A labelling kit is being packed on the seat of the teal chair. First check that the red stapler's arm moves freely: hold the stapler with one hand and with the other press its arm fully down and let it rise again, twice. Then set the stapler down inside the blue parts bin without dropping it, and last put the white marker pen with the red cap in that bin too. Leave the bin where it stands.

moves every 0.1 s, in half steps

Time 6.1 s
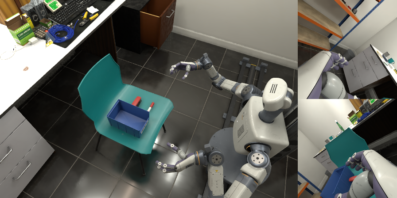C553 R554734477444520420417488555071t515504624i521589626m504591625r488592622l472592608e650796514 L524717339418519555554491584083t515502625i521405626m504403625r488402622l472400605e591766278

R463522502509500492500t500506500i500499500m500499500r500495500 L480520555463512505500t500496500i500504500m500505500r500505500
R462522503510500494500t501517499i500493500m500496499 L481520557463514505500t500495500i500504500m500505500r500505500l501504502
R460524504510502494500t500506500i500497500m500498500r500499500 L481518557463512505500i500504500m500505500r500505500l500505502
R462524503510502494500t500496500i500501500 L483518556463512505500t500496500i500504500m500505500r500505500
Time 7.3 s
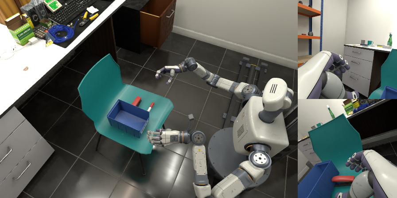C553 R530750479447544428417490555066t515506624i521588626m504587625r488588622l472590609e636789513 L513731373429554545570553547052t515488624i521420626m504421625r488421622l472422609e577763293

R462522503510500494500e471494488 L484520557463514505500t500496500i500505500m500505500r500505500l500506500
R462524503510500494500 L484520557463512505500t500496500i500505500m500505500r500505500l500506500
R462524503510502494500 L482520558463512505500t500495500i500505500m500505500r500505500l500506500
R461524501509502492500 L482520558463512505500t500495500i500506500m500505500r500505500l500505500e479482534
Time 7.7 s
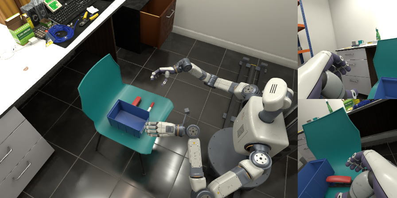C553 R522755479449551431417490554066t515506624i521588626m504587625r488588622l472590609e631788511 L510735385431563536572565525041t515483625i521427626m504427625r488427622l472430609e573761300

R462524503510502494500 L482520558464512506500t500495500i500506500m500505500r500505500l500505500e481480533
R462524503510502494500 L482520558464512506500t500495500i500506500m500505500r500505500l500505500
R462524503510502494500 L483520560463514505500t500495500i500506500m500505500r500505500l500505500
R462524503510502494500 L483520560463514505500t500495500i500506500m500505500r500505500l501505500
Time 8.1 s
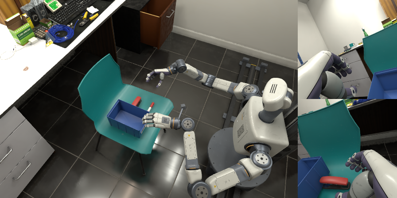C553 R514760480451559435417490554066t515506624i521588626m504587625r488588622l472590609e625785508 L506740397431568525570571500029t515477625i521434626m504433625r488433622l472436609e569757307

R462524503509502492500 L485520559464512503500t500495500i500506500m500505500r500505500l501505500
R461524501509502492500 L483522560463512505500t500495500i500506500m500505500r500505500l500505500
R461524501510502494500 L483522560463512505500t499494500i500506500m500505500r500505500l500505500e485474540
R462526500510502494500 L485522559463512505500t499494500i500506500m500505500r500505500l500505500
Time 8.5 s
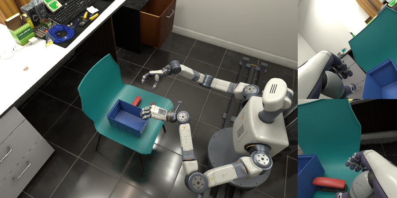C553 R506765480454565440417491555066t515506624i521588626m504587625r488588622l472590609e619783506 L503744408431571512567570476016t515471625i521441626m504439625r488439622l472442609e565753316

R464528499508502495500 L485520559463512505500t500494500i500506500m500505500r500505500l500505500
R466528498508502495500 L483522560463514505500t500494500i500507500m500505500r500505500l500504500
R468532494507502496500 L482522558464514503500t500494500i500506500m500505500r500505500
R470534493507502496500 L482522558464512503500t500494500m500505500r500505500
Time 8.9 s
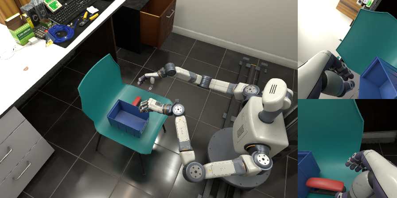C553 R499772480456570444417491555066t515506624i521588626m504587625r488588622l472590609e614781502 L499749420429571499562562452003t515464625i521448626m504445626r488445622l472447609e563749327

R470536490505500497500 L485522559463512505500t500494500m500505500r500505500
R473534491505500497500 L485524559463512505500t500494500e497474559
R478536488e488508477 L484522557463512505500t500494498i500502499m500502499
R483534487 L485522559464514506500t502483493i499508496m500504497
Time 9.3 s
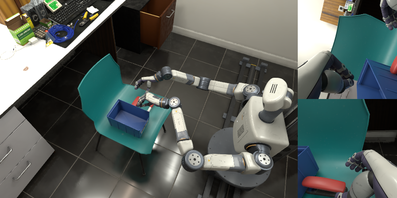C553 R494779478457572446417491555066t515506624i521588626m504587625r488588622l472590609e611781498 L496753431426566487556548432000t515460625i521450625m504449625r488449622l472447609e562744339

R487534487 L484524562463514505500t501490496i500505498m500502499
R488528489 L482526558464512503500t501495498i500501499m500501500
R492520491 L479534560464512503500t501496499m500500501
R493516493 L472550565465512505500t501496499i500500499
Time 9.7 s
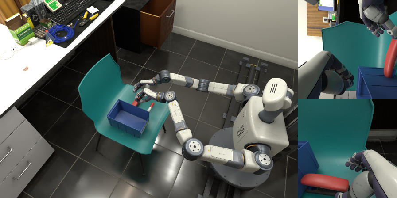C553 R492784476457572446417491555066t515506624i521588626m504587625r488588622l472590609e611783495 L491759443423560477548530417000t514460624i521452625m504450625r488449622l472447609e564741353

L464570563474510504500
R499504498 L460582553483506503500t501496499i500499500
L461578536e522530564
L471560525498502501500e517524550
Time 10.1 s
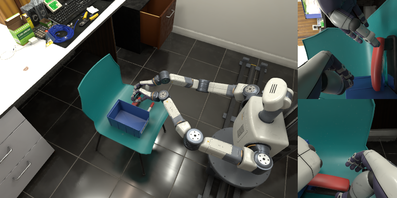C553 R492785475457572446417491555066t515506624i521588626m504587625r488588622l472590609e610784495 L484774453421556473544521413000t514461625i521452625m504450625r488449622l472447609e568747369

L482534513i501499500e511518529
Lt501496498
hold
L502500499
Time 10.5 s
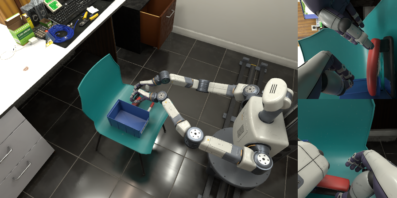C553 R492785475457572446417491555066t515506624i521588626m504587625r488588622l472590609e610784495 L482777454421556474544521413000t514461624i522452625m504450625r488449622l472447609e570749373

hold
hold
R499514494502502503500t500512500i500489500m500488500r500488500l500489500 L499504498
R498528489504502507500 L499506498
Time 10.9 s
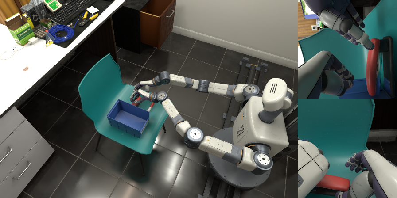C553 R492787475456572447417490555056t515511625i521582626m504582626r488582622l473583610e611784495 L482777454421556474544522413000t514461624i522452625m504450625r488449622l472447609e569749373

R496538486504502507500t500512500i500489500m500488500r500488500l500490499 L499508498
R496538490501502506500t500510500i500488500m500488500r500488500l500490499 L499508498
R496536493t500509500i500487500m500488500r500488500l500488500 L499508498
R498532497501500502500t500509500i500488500m500494500r500492500l500489500 L499508498
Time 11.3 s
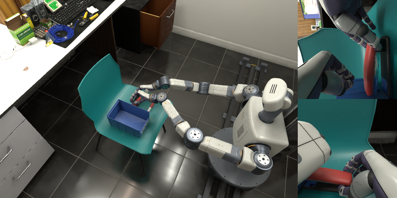C553 R491794473452571448418486556031t515523625i521569626m504569626r488567622l472570609e613789494 L482779454421556474544522413000t514461624i522452625m504450625r488449622l472447609e569750372

R499520498t500503500i500498499m500498499r500494500 L499508498
Rt501514496i499491497m500497498 L499506498
Rt503530488i499482493m500492496 L497506499
Rt504541480i499475490m500489495 L497508499
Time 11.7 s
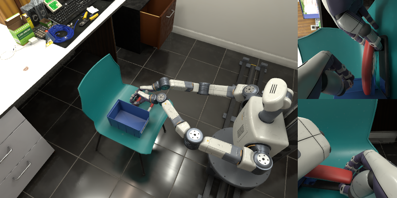C553 R491795473453571449418486556025t516527624i521568625m504566624r488563622l472565609e613790493 L482780453421556474544522413000t514461624i522452625m504450625r488449622l472447609e569751372

Rt504539482 L499510498
Rt504540481i499472490m501487496r500497500l500497500 L499508498i500498500
Rt504539482 L499508498
Rt504539481 L499508498
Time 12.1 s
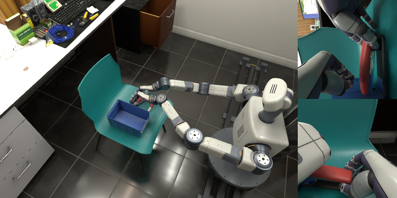C553 R491795473453572449418486556024t516528624i521568626m504566625r488561622l473563609e613790493 L482782453421556474544522413000t514461624i521452625m504450625r488449622l472447609e569752372

Rt504538482i499473490r501493497 L499508498
Rt503535484i499475490m500488495r500495498 L499510498
Rt503533486i498476492m500489496 L500520500
Rt502531487i498477492r500498499 L500532500
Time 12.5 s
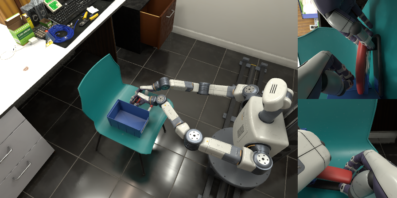C553 R491795473453572449418486556024t516527624i521568626m504565625r487559621l473563609e613790493 L482785453421556474544522413000t514461624i521452625m504450625r488449622l472447609e569753372

Rt502530488i499478492m500490496 L500540500
Rt502529489i500479493 L500546500
Rt502528489m500491496r500499500 L501554502
Rt501527490 L502556503t501496499
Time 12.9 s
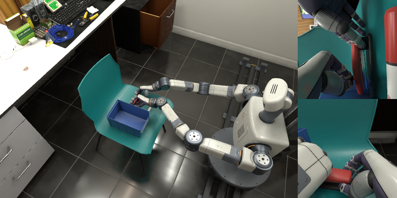C553 R491795473453572449418486556025t516528624i522568626m504566625r487559621l473563609e613789493 L481789452420554474544523413000t513462624i520453624m504450625r488449622l472447609e570757373

Rm500491497 L502550503
Li502496501
Lt501496498
Li502495501
L502548503i502495501
L502540503i502495501
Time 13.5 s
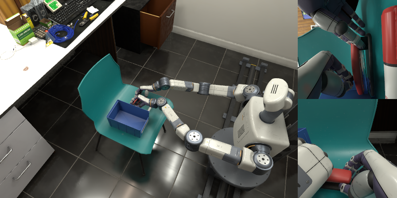C553 R491795473453572449418485556025t516528624i522568626m504566625r487560621l473563609e613790493 L481789452419553474543523413000t513462623i520454624m504450625r488449622l472447609e570757373

L502524503i502495501
L502506503i502495501
Rt501526491i498479493m501490496r500499500 L502486503i502495501e498480497
L502474503i502496501
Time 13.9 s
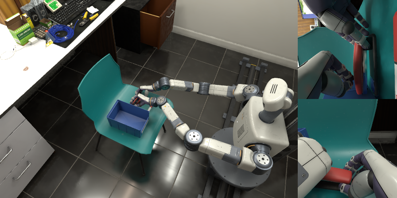C553 R491795473453572449418486556025t516527624i521568626m504566625r487559621l473562609e613789493 L482786453421555474544522413000t513461623i521452625m504450625r488449622l472447609e570755372

L499470503
Rt501526491i499481494m500491497r500498499 L498476501i501497500
hold
Li500497500
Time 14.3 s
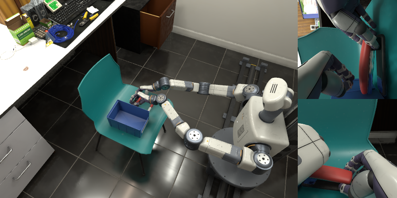C553 R491795473453572449418486556025t516527624i521568626m504565625r487558620l473562609e613789493 L481782453421556474544522413000t513461623i522452625m504450625r488449622l472447609e569752372

L500500500i500497500
L500506500i500497500
Rm501492497 L500520500t501496499
L500532500i500498500
Rr501499500 L500538500
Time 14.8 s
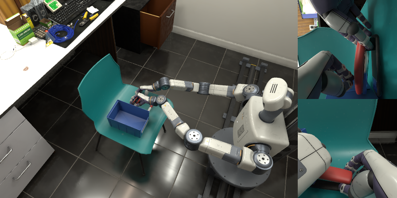C553 R491795473453572449418486556025t516527624i521568626m504565625r487558620l473562609e613789493 L481785453421555474544522413000t513461623i521452625m504450625r488449622l472447609e570754372

Rt500525491 L500538500t501496500
L500548500
L501552502
L502558503
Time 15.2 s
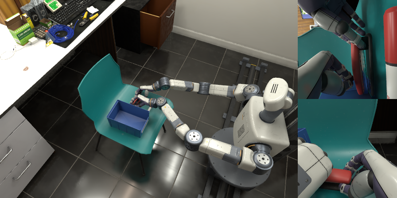C553 R491795473453572449418486556025t516527624i521568626m504566625r488558620l473562609e613789493 L481789453420554474544523413000t512462624i520454624m504450625r488449622l472447609e570757373

L504556502i502496501
Lt502496498
hold
Li502496501
L502544503
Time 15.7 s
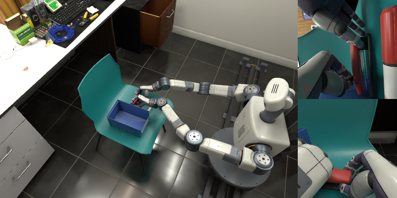C553 R491795473453572449418485556025t515527624i521568626m504566625r488558621l473562609e613789493 L481789452419553474543524413000t512462623i520453624m504450625r488449622l472447609e570758373

L502524503t501496499
L500502504i502496501e499486498
L500476504i502496501e496472498
L502460503t501497499
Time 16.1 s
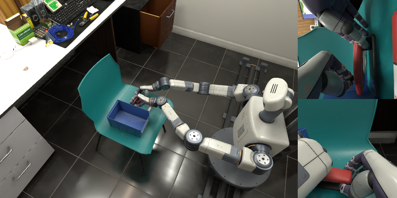C553 R491795473453572449418486556025t515527624i521568626m504565625r488558620l473562609e613789493 L481786453420555474544522413000t512461623i521452625m504450625r488449622l472447609e570754372

R498504501 L500456500
Rt501526491i499480493m500491496 L497458499t501497499i501497500
L500476500
hold
